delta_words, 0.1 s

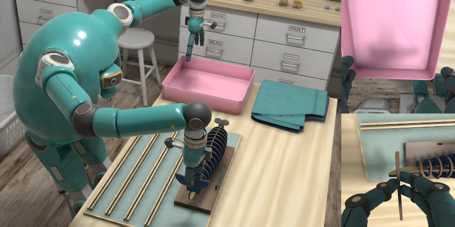R 94 909 996, 1 100 7, 33 -7 94, 0, tips 0 -7 145, 12 8 147, -12 8 146. L 128 874 1727, 0 100 0, -34 0 -94, 126, tips 0 75 145, 12 -74 147, -12 -74 147. Base. Camera 1062, 2 57 82, 100 -4 0

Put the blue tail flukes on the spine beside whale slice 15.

R down 9 tipaway 0t500522487i500481491m500483492 L right 0 B500500500
